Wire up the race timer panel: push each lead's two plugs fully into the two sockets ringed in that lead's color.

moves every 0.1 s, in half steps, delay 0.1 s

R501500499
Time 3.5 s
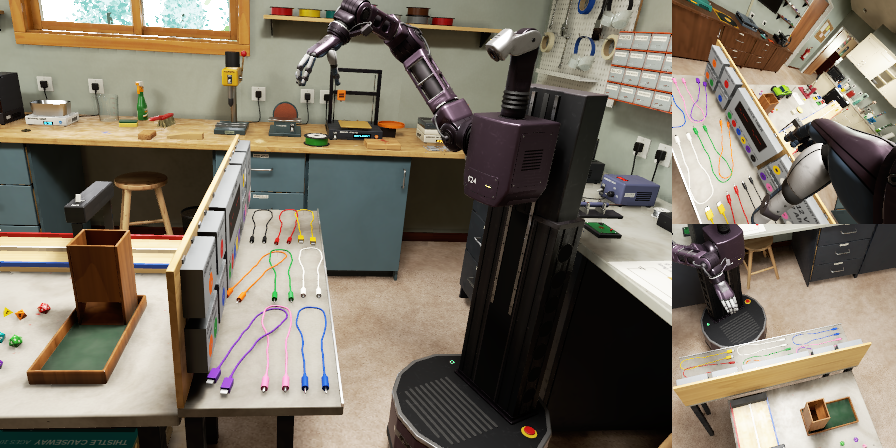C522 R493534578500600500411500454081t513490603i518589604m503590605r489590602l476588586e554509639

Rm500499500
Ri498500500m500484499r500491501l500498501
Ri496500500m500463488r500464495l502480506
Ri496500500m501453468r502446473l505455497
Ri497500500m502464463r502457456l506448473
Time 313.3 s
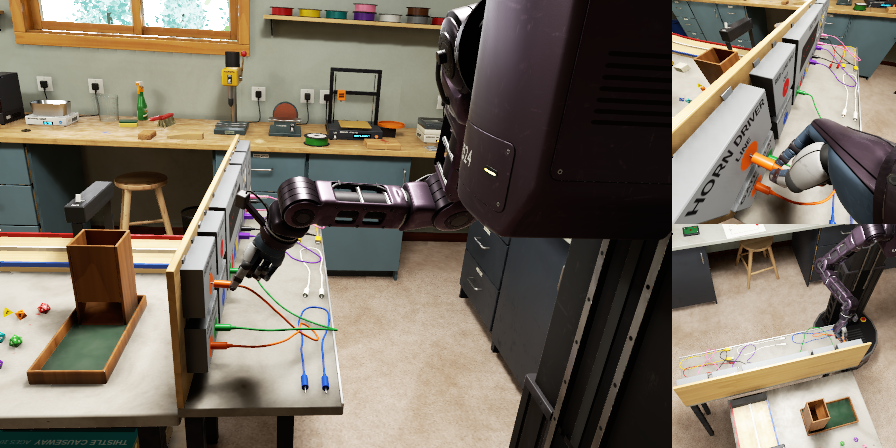C522 R464606440449578465492536593000t513529605i514545606m506537562r492534555l482533550e554565449

Rt501511496i502487495m500500498r500501498l500501498
Rt501516494i503483493m500500497r500500497l500500498
Ri503483493l501500498
R499498499m500500497r500500498l501500498
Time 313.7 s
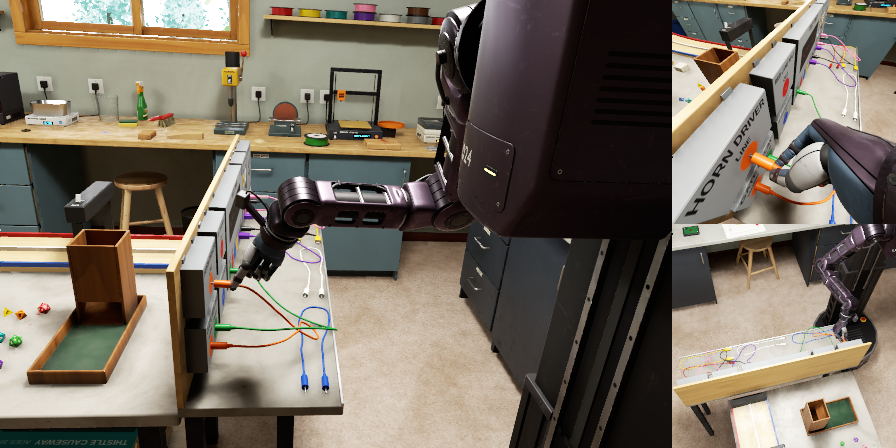C522 R464606440449578465492536593000t513530605i514544606m506537560r492534553l482533548e554565449

R494496498t501516494m500500497r500500498
R488494495i503483492r500500498l500500498
R483494493t502517494i503482492m500500497r500500498l500500498
R477496493r500500498
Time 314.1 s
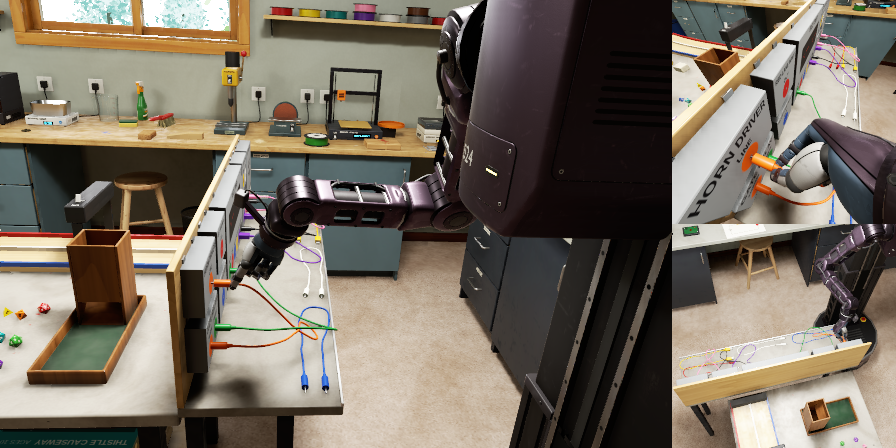C522 R463605440449579465493536593000t512530604i514544606m506537557r492534551l483533546e554565449

R474498490m500500498r500500498l500500498
R471498490m500500498l500501498
R475498489
R477496490m500501498r499501499
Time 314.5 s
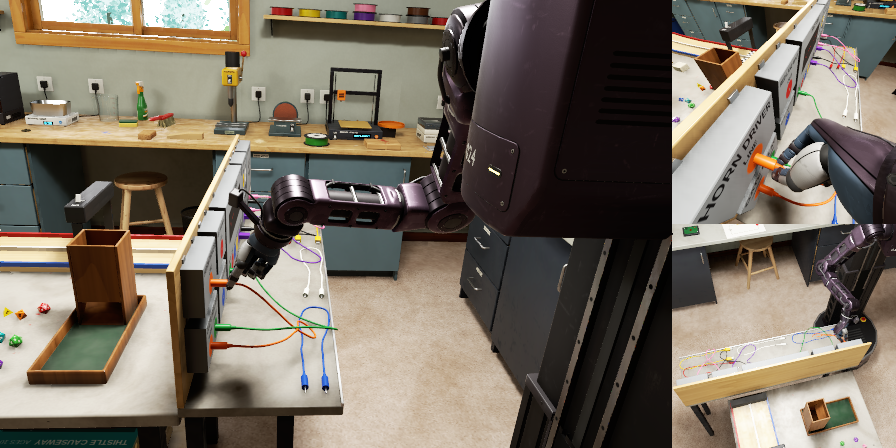C522 R462605440449579466493536593000t511532604i514545606m506537554r492534549l482534544e551566448

hold
hold
R483496493
R488498495
R493498496r500501499l500501500
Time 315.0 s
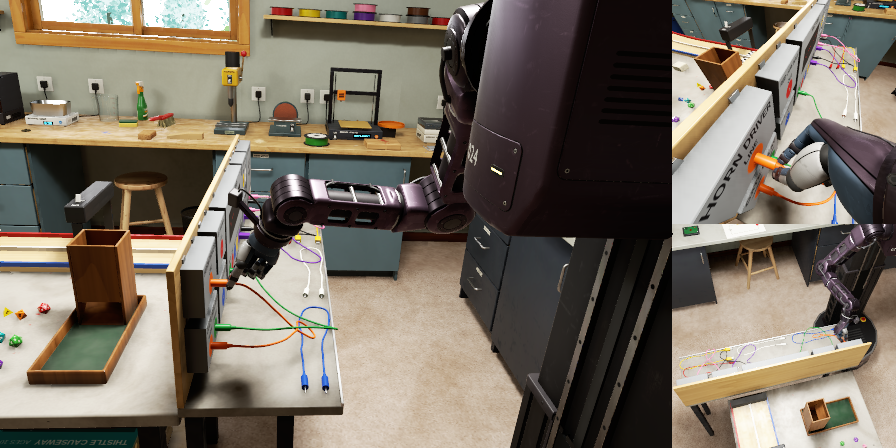C522 R462605440449579466493536593000t511533604i513546606m506538553r491534548l482534543e550566448

R494498498
R494498498
R494498498
hold
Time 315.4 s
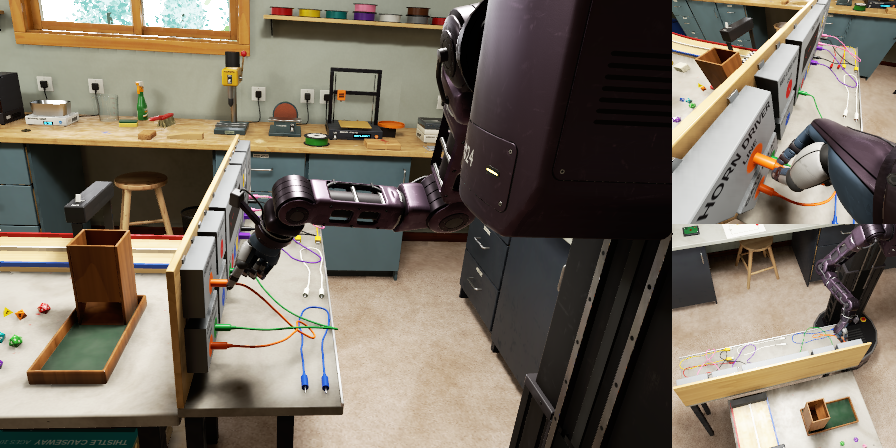C522 R462605440449579465493536593000t512532604i514545606m506538553r491535547l482535543e552566448

hold
R497498497t502513495i503483493m500500501r500501500
R501498499t501504498i501494497m500499504r500500501l500500502e503492508
R501496499t501494500i500506499m500499507r500499504l501498503
R503492500t501491500i499511499m500501506r500498507l501498506
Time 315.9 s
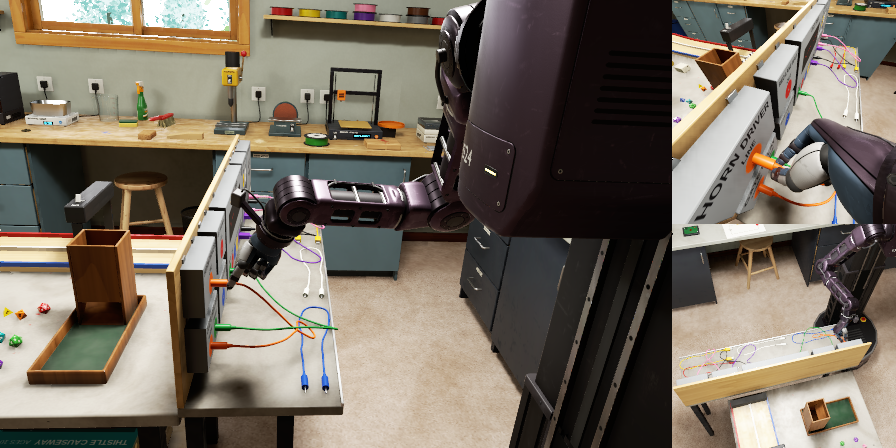C522 R462605440449578465492536593000t512531604i514546606m506537555r492535548l482535544e553565449

R509478505501498501500t501491500i499511499m500501504r500499506
R515468508504496501500t500495500m500500502
R521468500512492508500i500502500r500500502
R528476490521486513500m500500501l500500501
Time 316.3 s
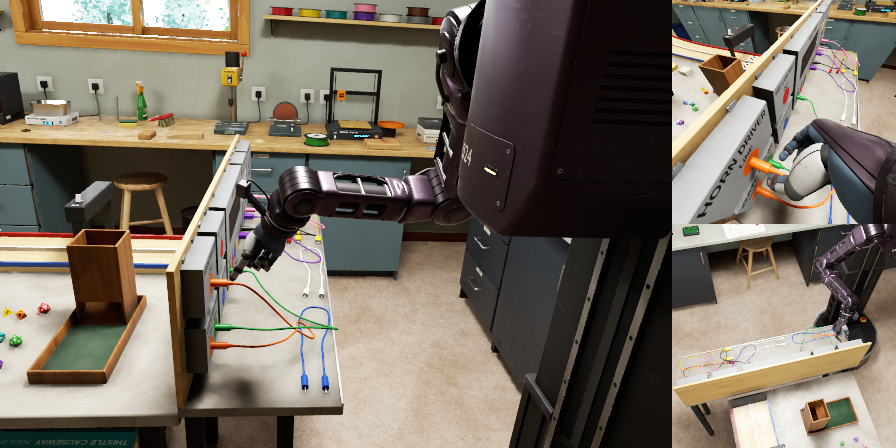C522 R464600441448578466490534593012t513523604i513557605m506538561r492534555l482533549e554563451

R530482481528482517500i500499501m500500501
R530486478529480518500
R528488477528480517500e545488500
R527488479526482515500m500499501
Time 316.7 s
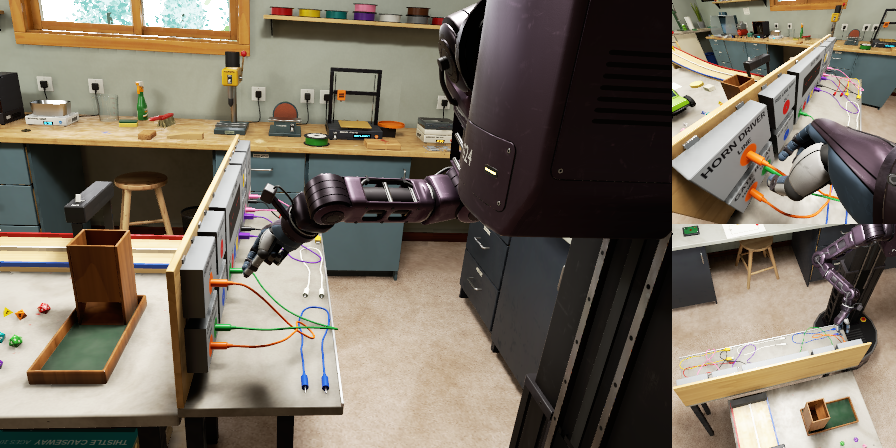C522 R470597439443578474476515596012t513522604i513556606m506537562r492534555l482533550e563562451

R520490483522486511500
R513494488515490508500
R507498493
R501500496501498501500
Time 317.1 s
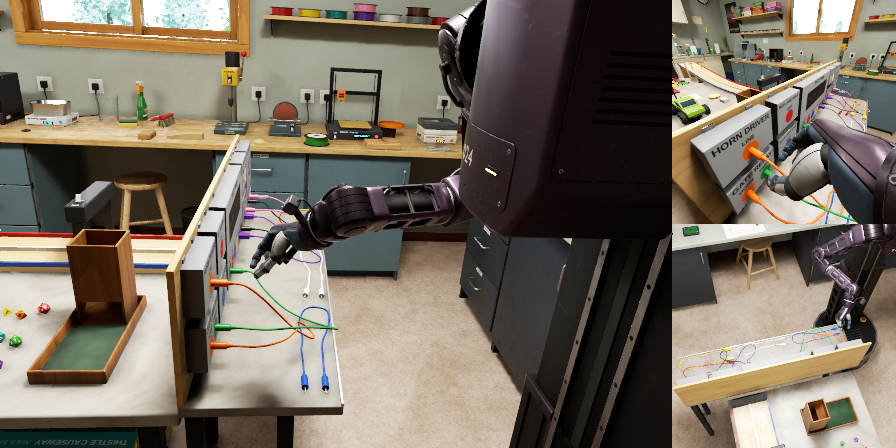C522 R474595436440577479466500594011t513522604i513556606m506536562r492534555l482533550e570560450

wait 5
R499500499
hold
hold
B500498500
B499492500
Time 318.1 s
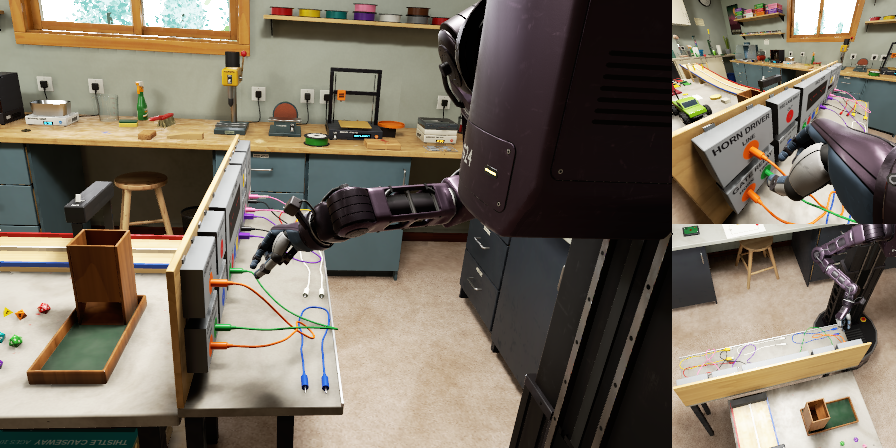C522 R474595436440577478466500594011t513522604i513556606m506536562r492534555l482533550e570560450

B497485500
B496477500
B495469500
B493462499
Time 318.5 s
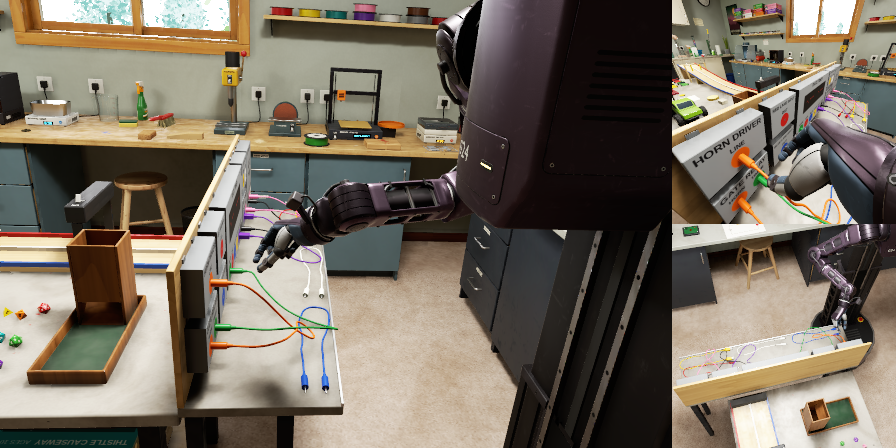C522 R474595443440577479466500594011t513522604i513556606m506536562r492534555l482533550e571560456

B492456499
B491451499
B491446500
B491443500
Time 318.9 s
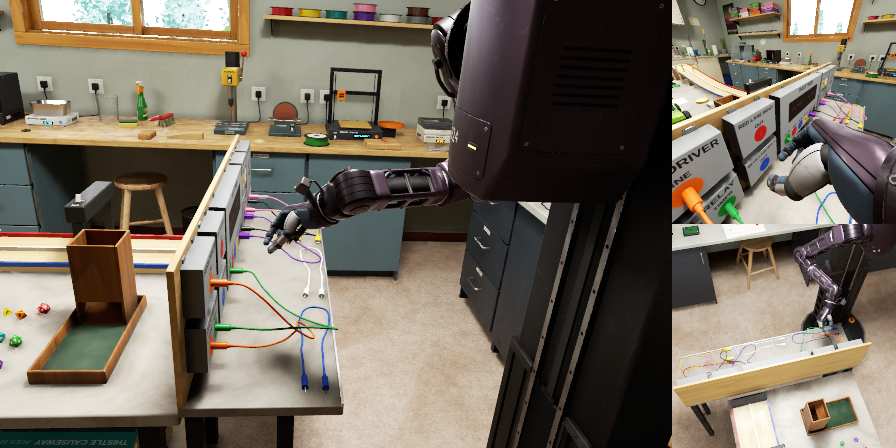C522 R476595461440577479466500594011t513522604i513556606m506536562r492534555l482533550e573560475

B490442500
B490441499
B490441499
B490440499
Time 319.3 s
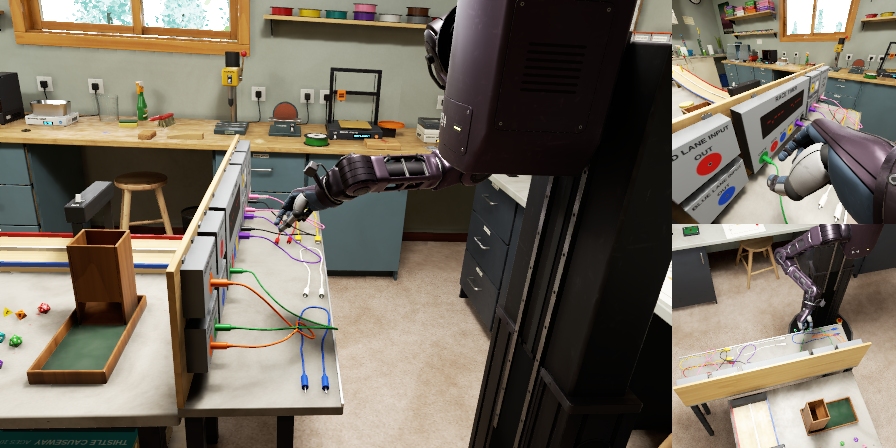C522 R478595489440577479467500594011t513522604i513556606m506536562r492534555l482533550e575560500

B490444500
B491448500
B491451500
B492456499
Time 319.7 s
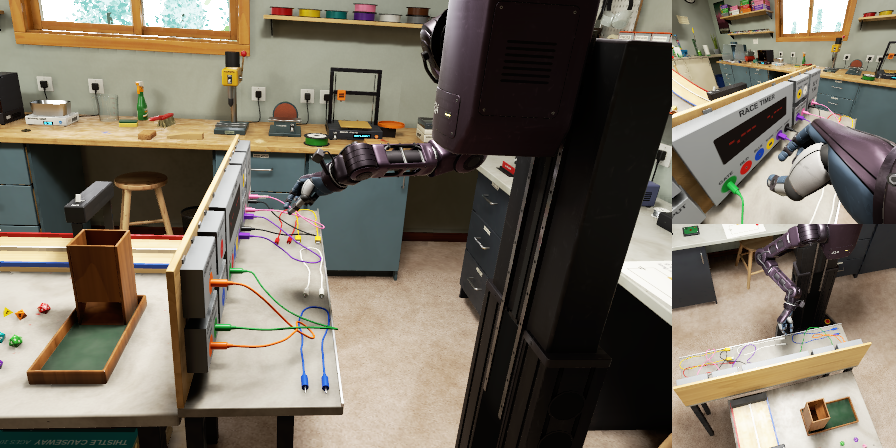C522 R481595514440577479467500594011t513522604i513556606m506536562r492534555l482533550e577560524

B493462499
B495470500
R498500496 B496478500
B498486500
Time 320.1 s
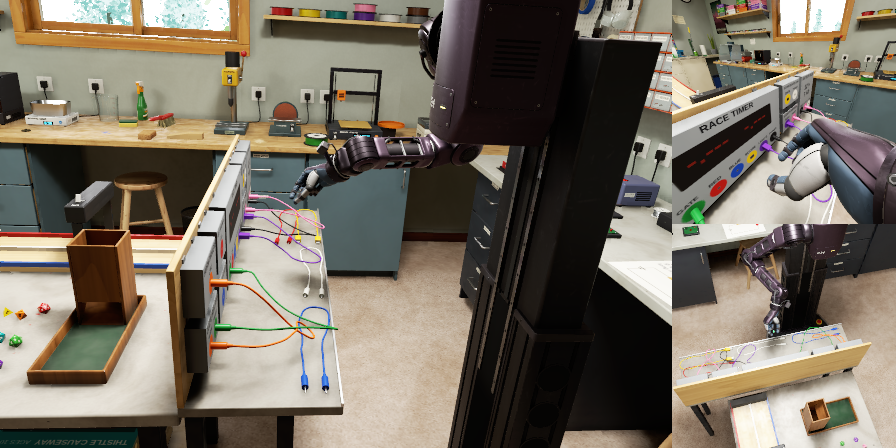C522 R482595530440577479467500594011t513522604i513556606m506536562r492534555l482533550e579560541

B499493500
hold
hold
hold
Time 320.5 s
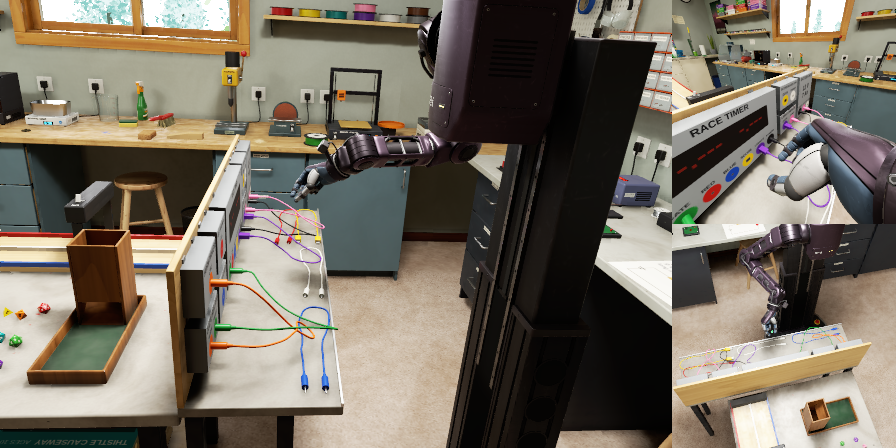C522 R482595531440577479467500594011t513522604i513556606m506536562r492534555l482533550e579560545

hold
R501504490500496500500
R503506473501490499500
R507512447503482497500
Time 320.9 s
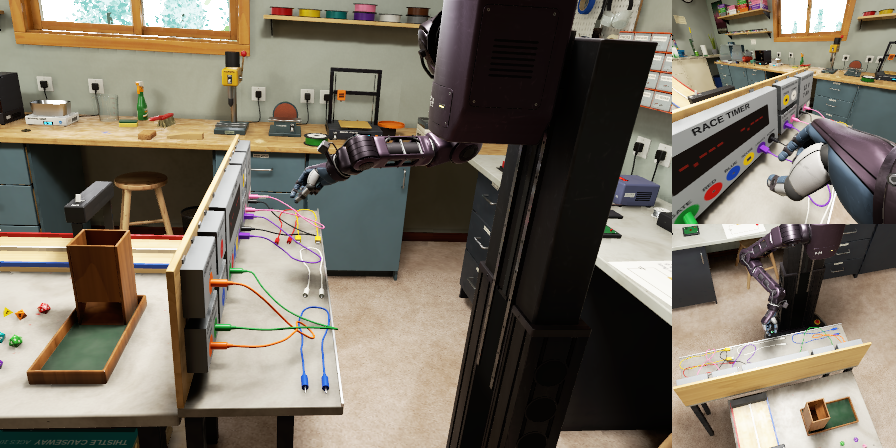C522 R482596531440577478465500594011t513522604i513556606m506536562r492534555l482533550e579560545

R510518426503472497500e500504494
R513524407505466497500e497508492
R514526397505462497500e492510491
R513528392504458496500
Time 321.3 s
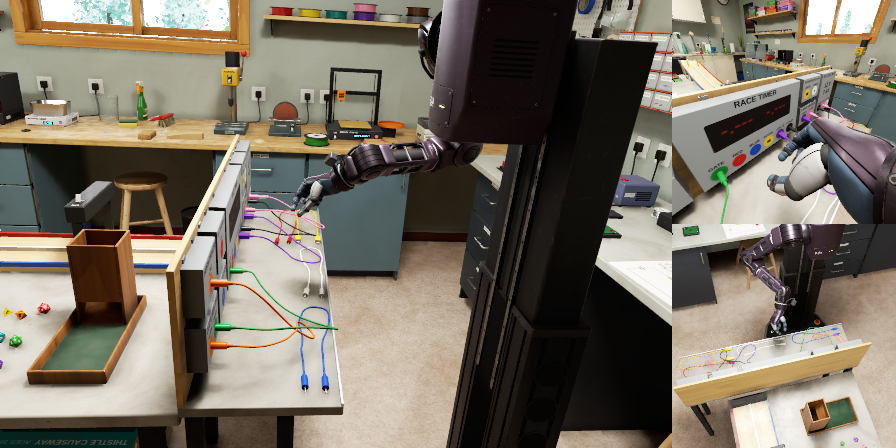C522 R485600515447579469448498585011t513522604i513556606m506536562r492534555l482533550e579561543

R515528393504458496500
R515528393504458496500
R515528390505458494500e475522480
R515528390505458494500e466522481
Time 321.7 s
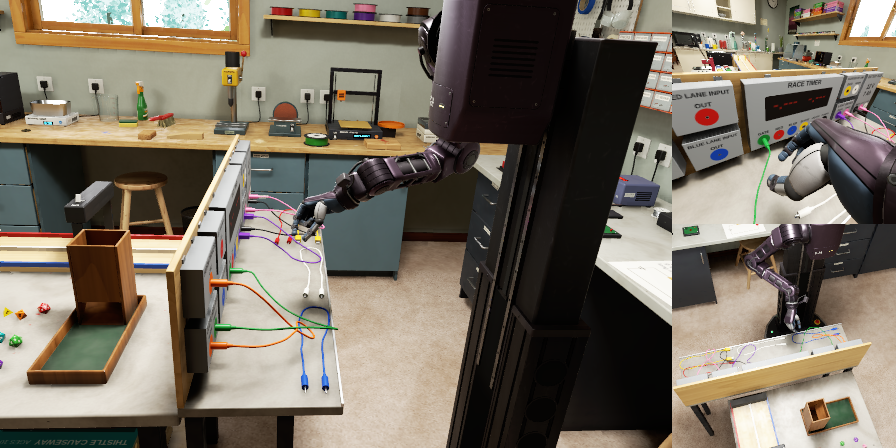C522 R488606493460582459426497567011t513522604i513556606m506536562r492534555l482533550e577565539

R513528392504460496500e465524477
R515528390504458496500e463524472
R513528392504458496500e458524468
R513528392504458496500e455524466
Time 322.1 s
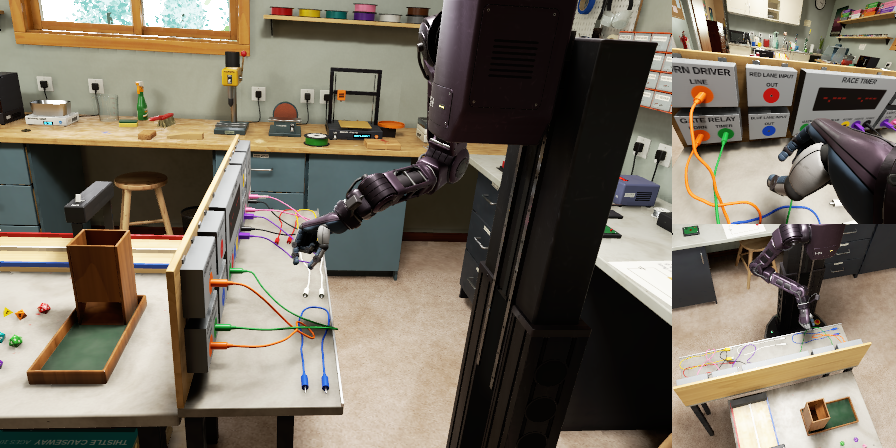C522 R492611472475584452410498544011t513522604i513556606m506536562r492534555l482533550e570570534

R514532394504460496500e454524462
R510540407505464497500e458520463
R507550426503470500500e467514465
R504556445503478503500e476510470
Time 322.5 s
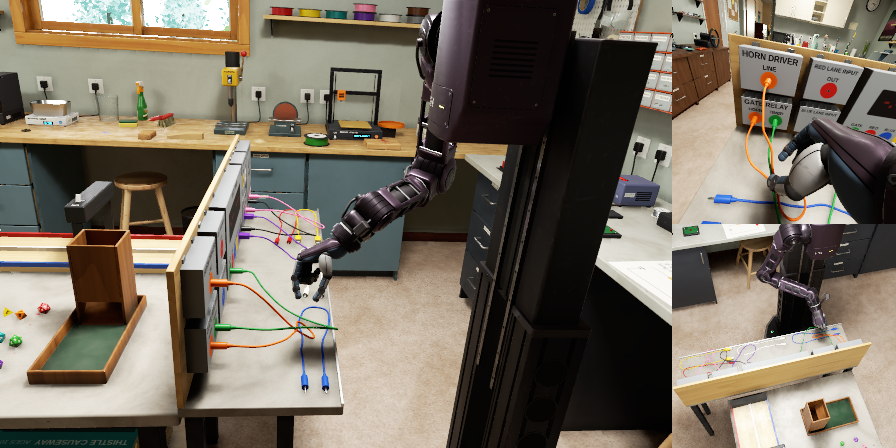C522 R495619452489586451402499519011t513522604i513556606m506536562r492534555l482533550e562575526

R502558459502484504500
R499558467500486506500
R500560473499488504500
R500560473500488506500
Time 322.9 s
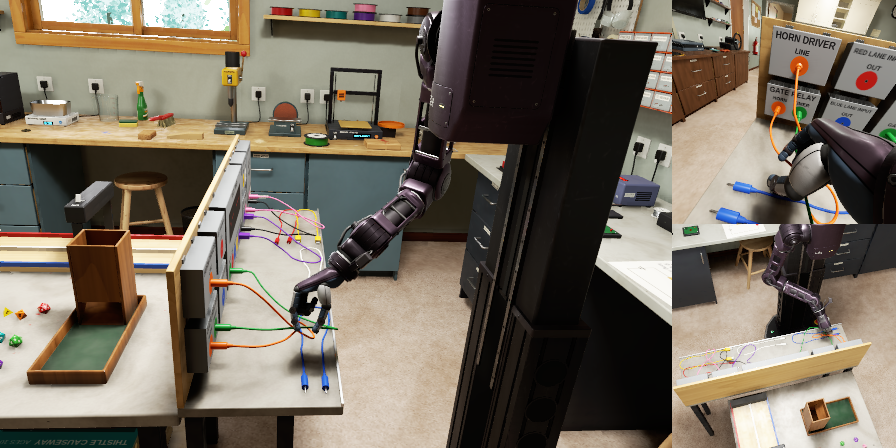C522 R495630444492586450400495507011t513522604i513556606m506536562r492534555l482533550e558577520

R500558473500488506500
R500546479500490506500
R499532486500494503500
R499518492501496501500
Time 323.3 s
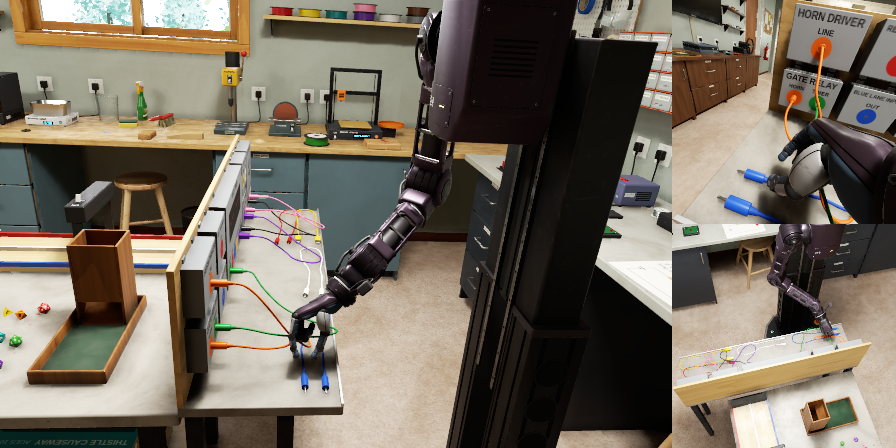C522 R495641439493586450400492499011t513522604i513556606m506536562r492534555l482533550e557578513

R498508496
hold
hold
R501506490
R502510483
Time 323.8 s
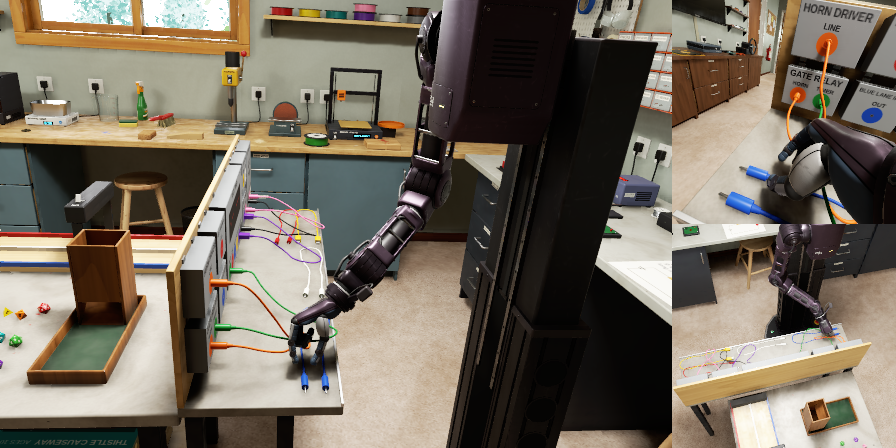C522 R495642439493586450400491498011t513522604i513556606m506536562r492534555l482533550e556578511

R504516477
R506518476
R504522480e501504472
R501522487e500502476
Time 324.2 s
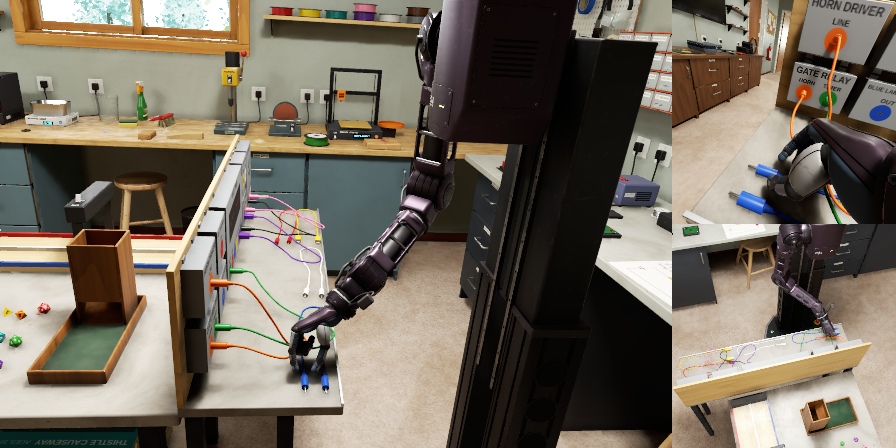C522 R496645435494586450400491498011t513522604i513556606m506536562r492534555l482533550e557579506

R498520493e499502480
R500516494e500500482
R501510496e499500489
R500508497t499499501e501500493
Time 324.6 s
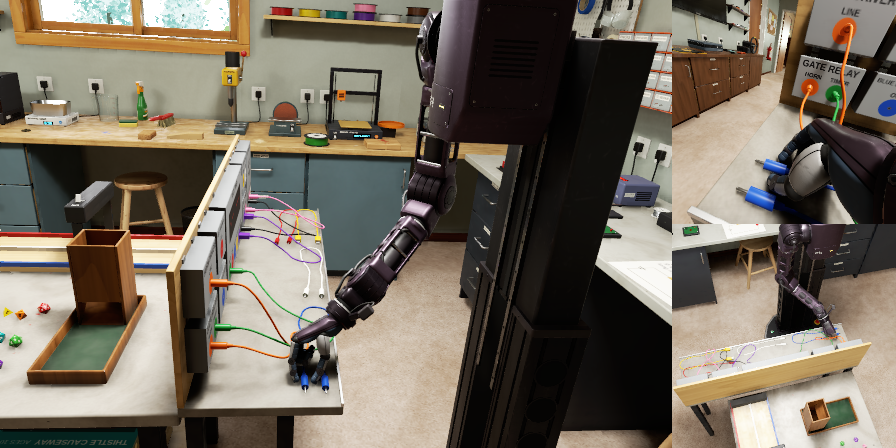C522 R496649433493586450400491498010t514523604i513556606m506536562r492534555l482533550e557579502

R497508497500502500500e502502494
R497508497e502502494
Rt497497501e502500494
Rt496496501
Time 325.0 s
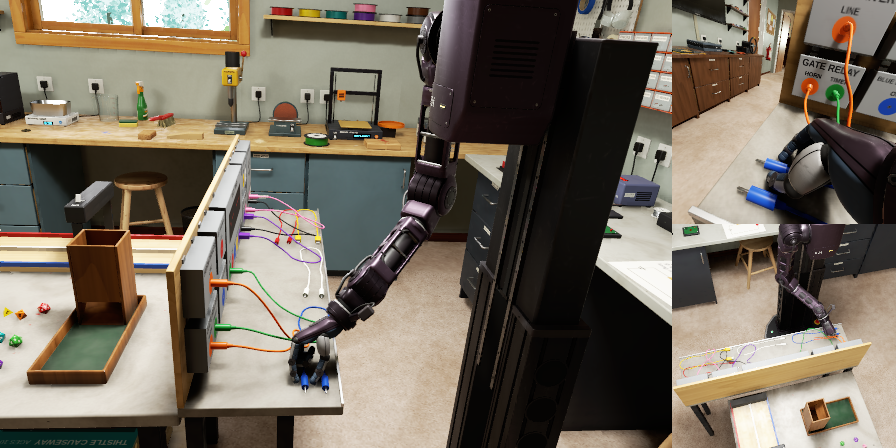C522 R496649433493586449400492499008t515525604i513556606m506536562r492534555l482533550e557580501

Rt495495501
R499508499t496502501i500494500
R499512499t497502501
R497516497t497503501i500493500
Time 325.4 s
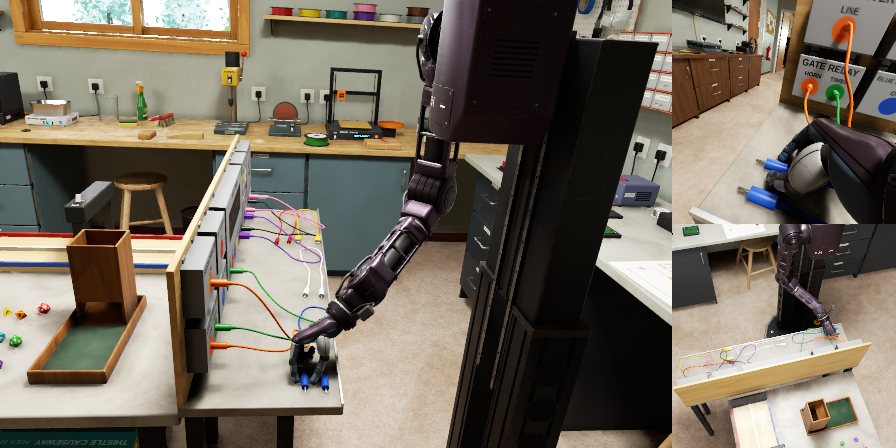C522 R496649433493586449400492499006t516526604i513553606m506536562r492534555l482533550e557579501

Rt497503500i501493499
Rt496502499
R499514499t497509497i502488496m500500498r500500498l500500498
R500510500503502497500t497515495i503483493m500500497
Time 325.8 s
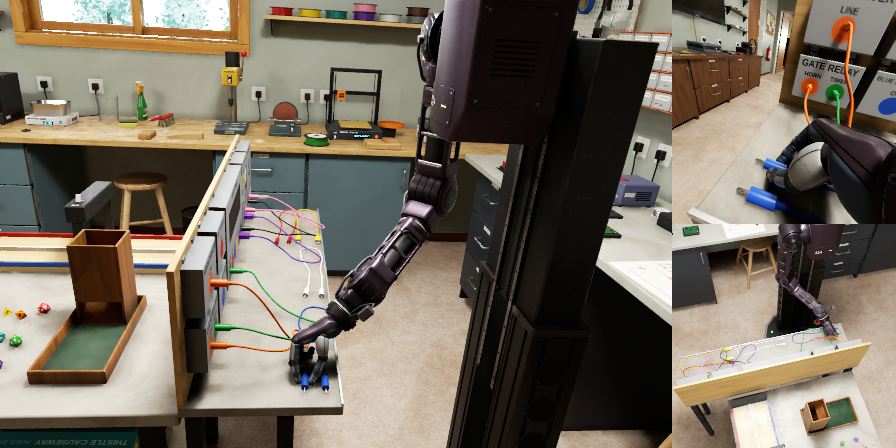C522 R496649433493586449400491499003t517528605i513550606m506536562r492534555l482533550e557579501

R501500501502504494500i503482493r500500497l501500498
R506486505502510491500m500500497l501500498
R509468511499516489500m500500497r500500498
R513456512496524486500t498511497i502488496r500500498l500500498
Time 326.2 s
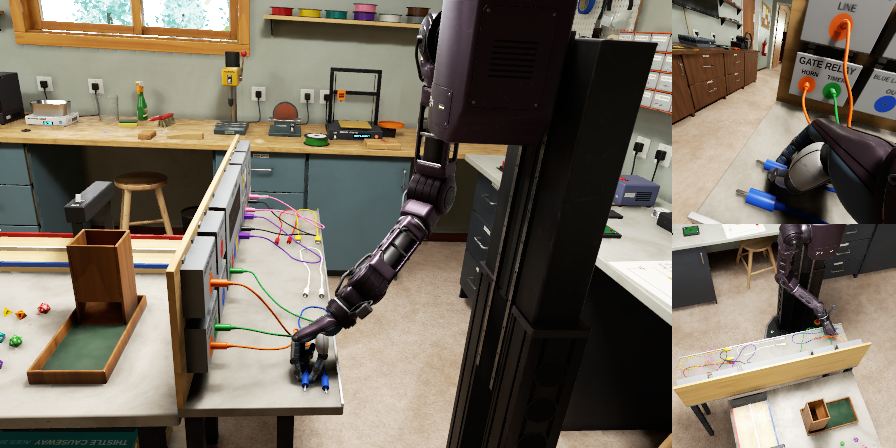C522 R496647434494586450400495504001t515528605i513548606m506537559r492534552l483533547e557580502

R514452515498530485500t498507498i501492498m500500497r500500498l500500498
R514452515496534486500t498508497i501491497r500500498
R512452513496536486500t499510497i502489496m500500497r500500498l500501498
R511454515495536488500t500512496i502488495r500501498e540494488
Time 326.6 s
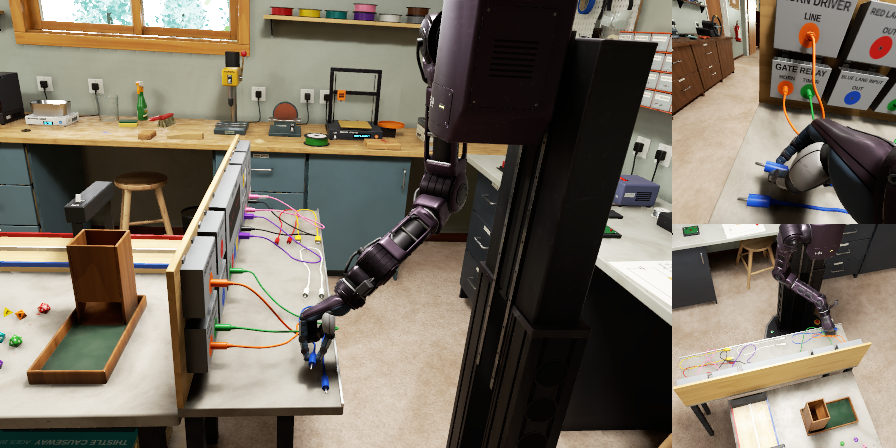C522 R499638437492586449403506524003t513528605i513548606m506537556r492533550l482533545e564579505

R511456515495536488500t501514496i502487495m500501498e537494485
R509458516495536488500t501515495i502486495r500501499l500501499e532494485
R505460518495538488500t502517494i503485494r500501499e521496489
R503464524495536488500l500501499e515496495
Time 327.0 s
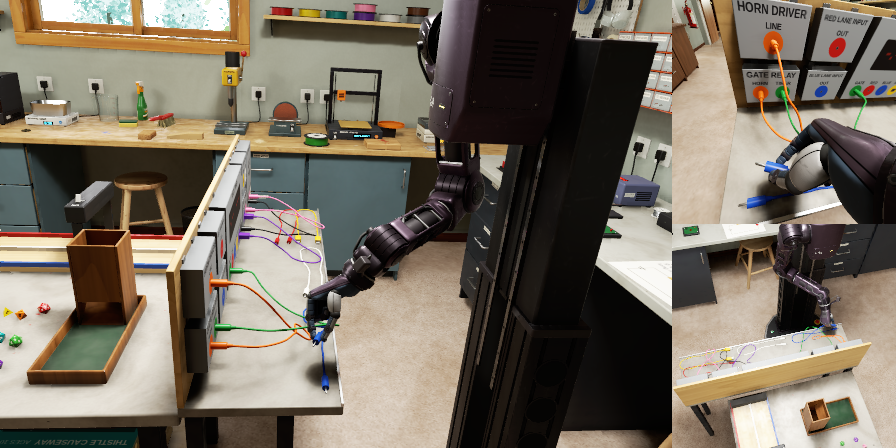C522 R501629441487585449413515547002t513528605i513548606m506538553r492535548l482534544e572578502

R499468528492536488500i503484493m500500499e518496492
R494474537491536489500t501511497i501488496r499501499e519494490
R488482543490538491500t501507498i500492497e515496492
R483486549490536491500m500500501r500501500
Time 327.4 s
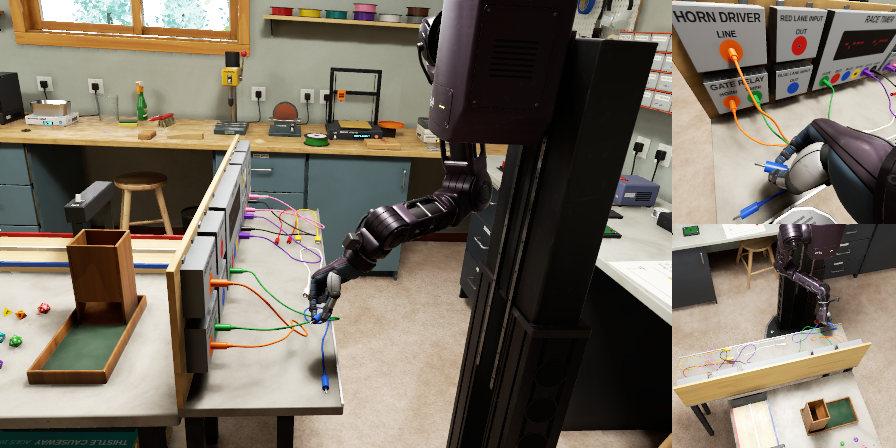C522 R500622447481583448429525566003t514528605i514548606m506538553r492536547l482535543e575577501

R480490552490536491500r500500501l500499501
R478490552490536491500t501508498m500500502e500500500
R478492552488536489500e489502512
R473494551488536492500e482504514
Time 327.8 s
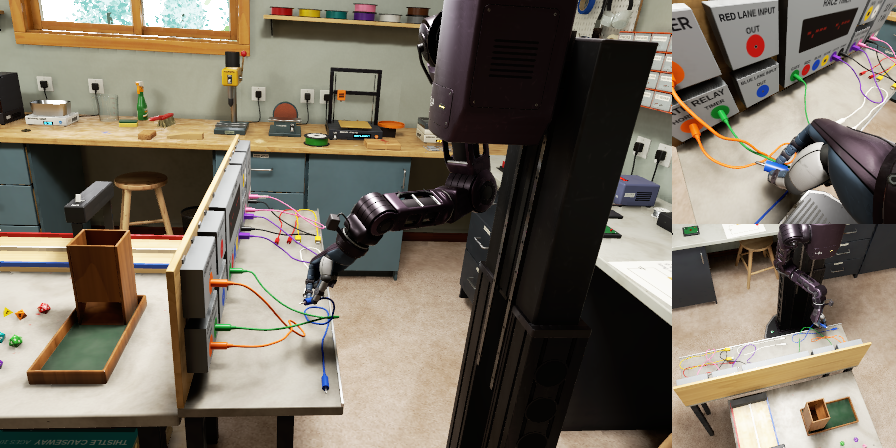C522 R496620458473580447450535579003t514527605i514548606m506538554r491536548l482534544e577576500

R467498549488536492500e480504504
R456504544490538494500e475508489
R444514536488536495500
R432524531488536495500
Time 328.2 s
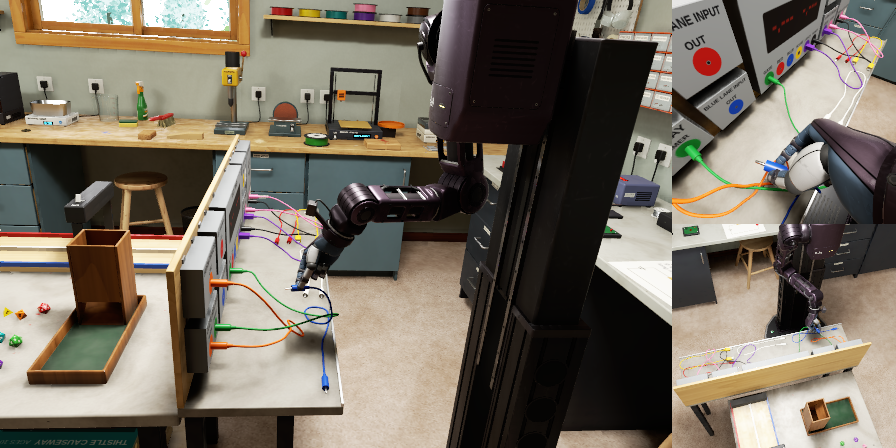C522 R489620468463577448473544586003t514527605i514548606m506538555r491536548l481534544e573577501

R425528527487536497500
R425534524493530499500t500510497i501491497e433508486
R432540520501520499500t500512496i501490496m500500499e425506506
R439540515507510498500t501513496i502488496r500500499l500501499e428502509
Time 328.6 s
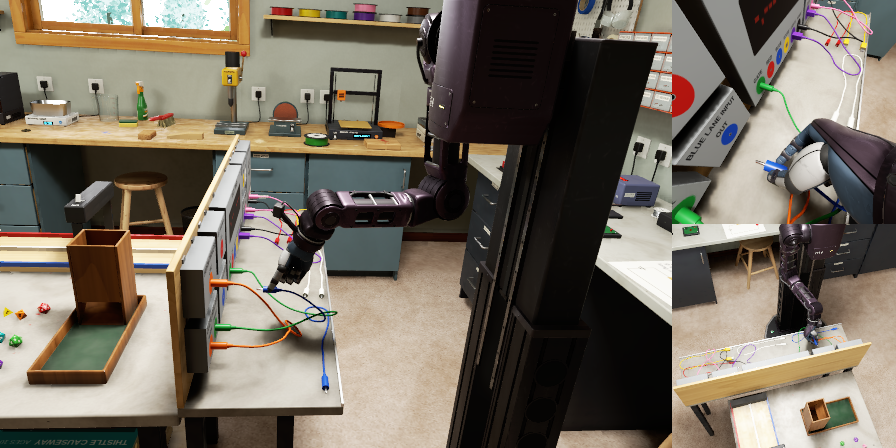C522 R476625473454575451491551586003t514527605i514548606m506538555r491536548l481534544e562579496

R448532507508504499500t501514495i502487495e442500499
R457522500507500501500t501516494i503485494m500500499
R470510495r500501499
R481502497503498500500t500513496i502486495
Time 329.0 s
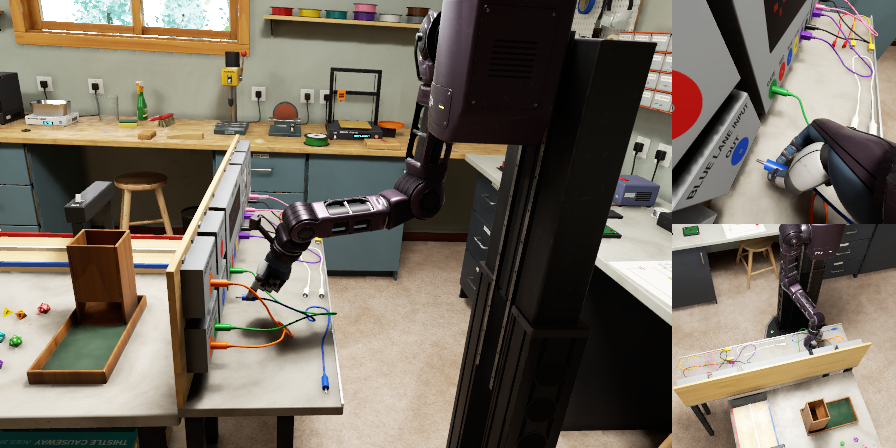C522 R464632475453577457496546588002t515529604i514548606m506538553r491536547l481535543e549579497

R489498498t499508498i500491497
Rt499507498i500492497l501500500
Rm500500501r500499501l501499501
hold
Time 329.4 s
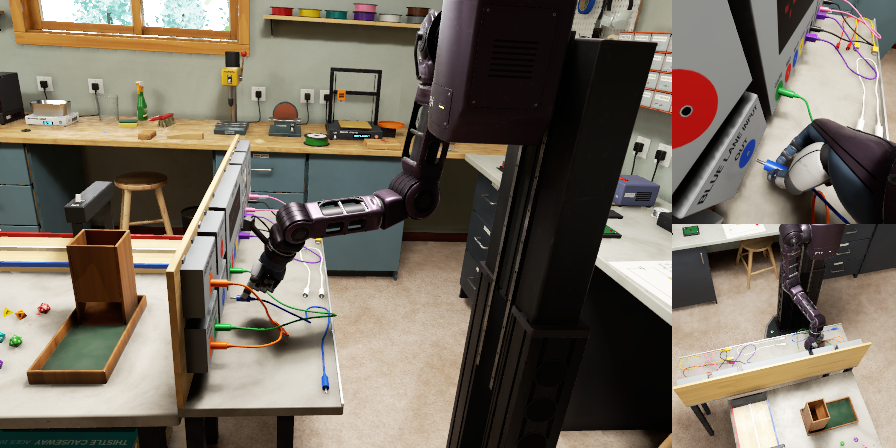C522 R462632475453577458495546589003t515528605i513548606m506538553r492536547l482535543e547579496

hold
hold
R501500499
R503500497
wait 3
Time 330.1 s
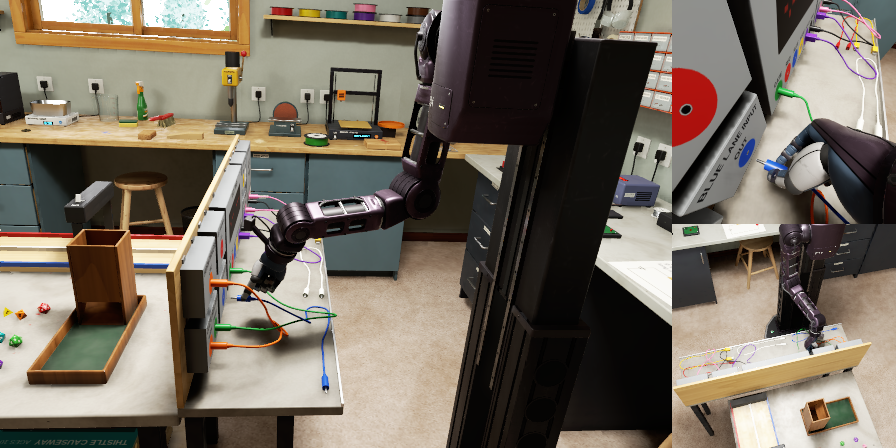C522 R462632475453577458495546589003t515528605i513548606m506538554r492535548l482534544e547579496

R494498500
R490498502500500497500
R486498504
R487498502
R489498501
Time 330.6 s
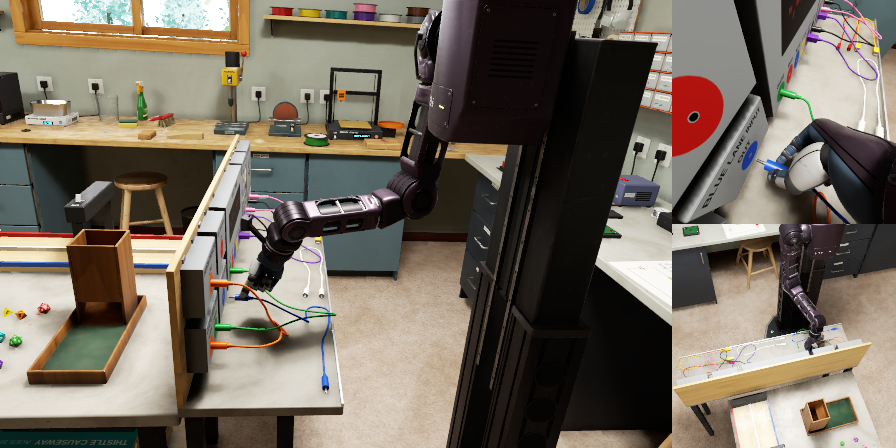C522 R460632475454578457496546589003t515528605i513548606m506538554r492535548l482534544e545579496

R493500499
R494500498
R493500496
R491498498
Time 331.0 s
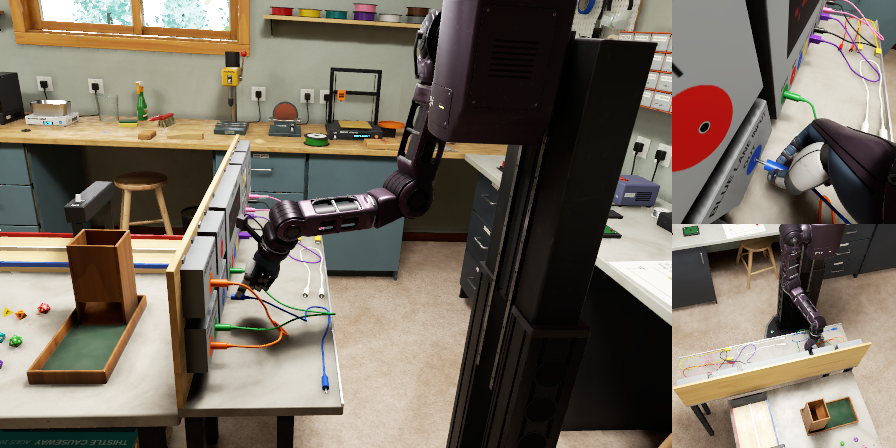C522 R459632475454578457496546589003t515528605i513548606m506538554r492535548l482534544e543579496

R493500499
hold
hold
hold
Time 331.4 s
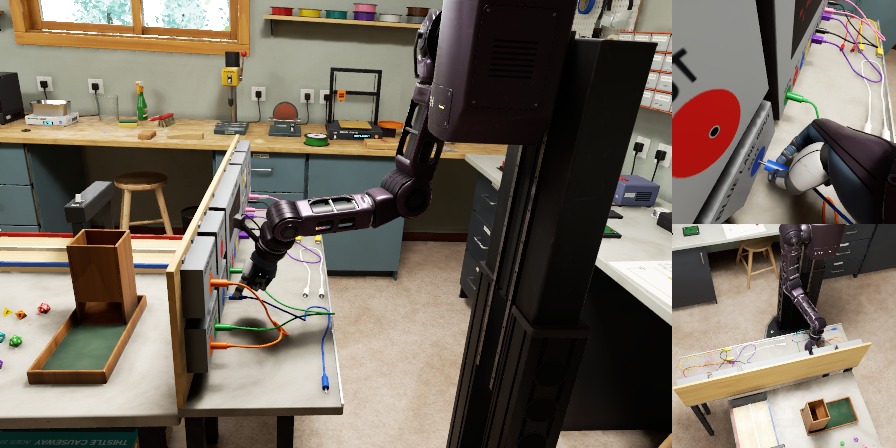C522 R458632475454578457496546589003t514528605i513549606m506538554r492535548l482534544e542578495

R494500498500498500500
R489500498
R484498497500498500500t500509497i502490497
R484498494t501511497i502489497
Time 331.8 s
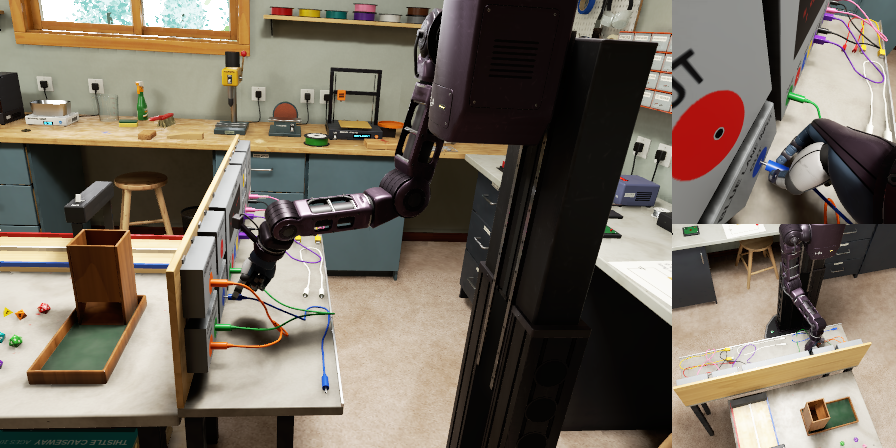C522 R457632475455578457495546589003t513528605i513549606m506538554r492535548l482534544e541578495

Rt503512496i502487495m500500499r500501499l500501499
R493500496t503513496i502485495
Rt504514495i503484493
Rt504515495i503483493
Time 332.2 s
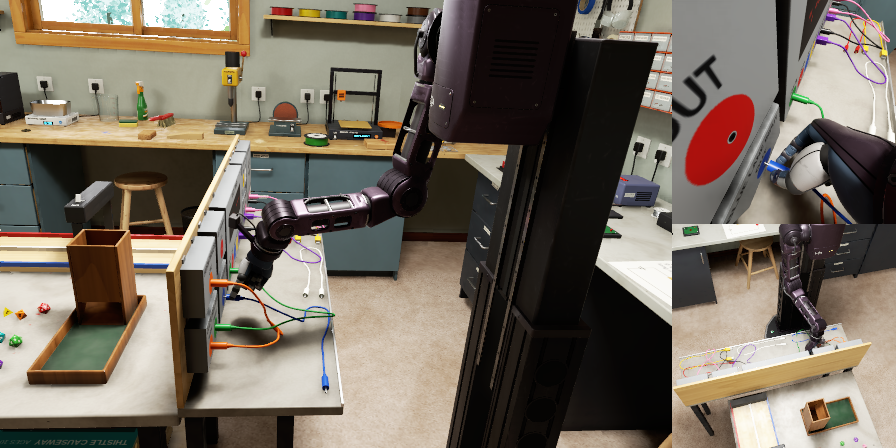C522 R455632475455578457495546589002t512529604i513549606m506538553r492536547l482535543e540578495

hold
Ri503484494
hold
hold
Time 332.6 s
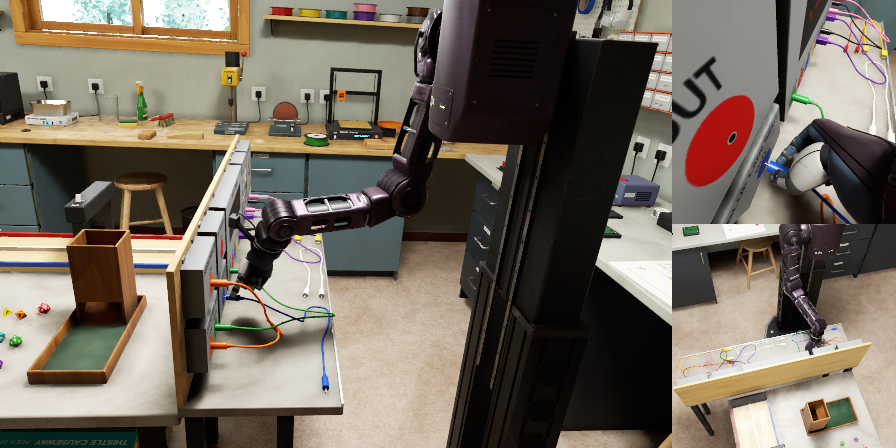C522 R455632475455578457495546589002t512529604i514548606m506538553r492536547l482535543e540578495

R496500496t502508498i501492497
R497500497t500499500i499500500
Rt500497500i499502500
R499500499t500496500i499503500
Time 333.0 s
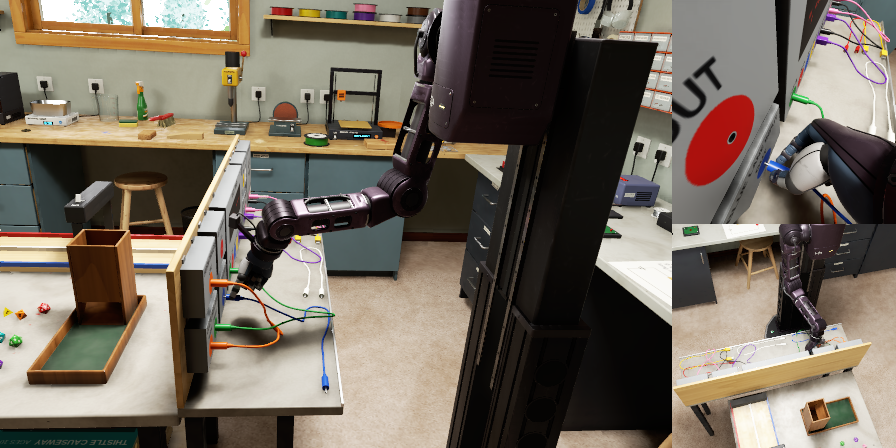C522 R455632475455578457495546589003t512528605i513550606m506538553r492536547l482535543e540578495

Rt500493500i499507499m500500502r500500501l500500501
R504500498t501495500m500500503r500500503l500500503
R510500498501500501500t501498500m500499503r500499503l500499503
R514502499i500501500m499499506r500498506l501498505
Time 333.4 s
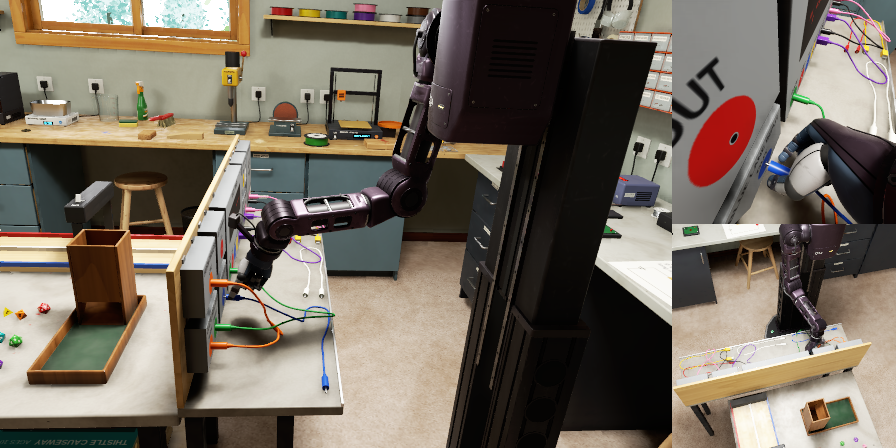C522 R455632475455578457495546589012t512522604i512556605m506538555r492536549l481535545e540578495

R520504499500498503500m499500504
R523504499m499501503r500500503l500500502
R523502499m500500502r500500502l500500501
R520502499499500501500m500500502l500500501
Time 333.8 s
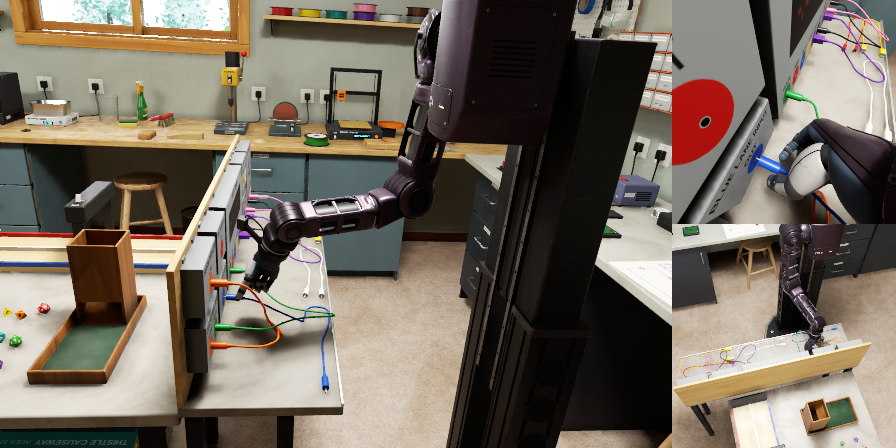C522 R459633475454577456493546589012t513523604i513557605m505537560r492535554l482534549e544579496

hold
R504502498m500500502r500499501
hold
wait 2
Rt500505500i501495500
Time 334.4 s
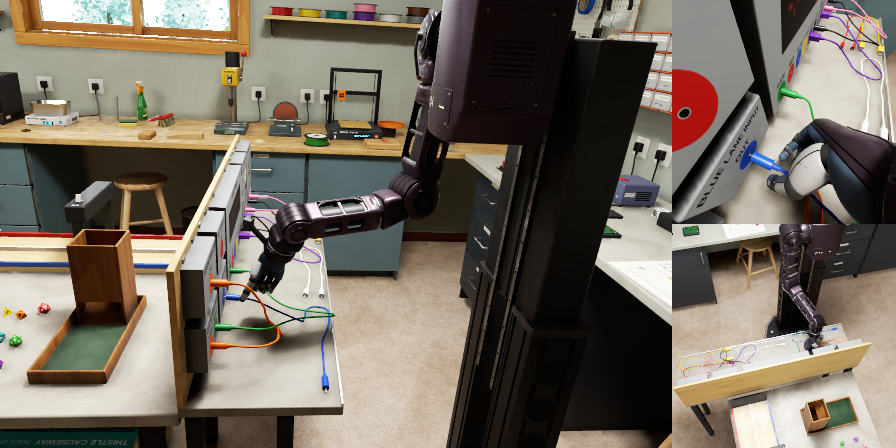C522 R461633475453577456493546588012t513523604i513557605m505537562r492533556l482533550e547579496

R498498496
Rt500505500i500494500
Rt500504500i500495500
Rt500504500i500495500
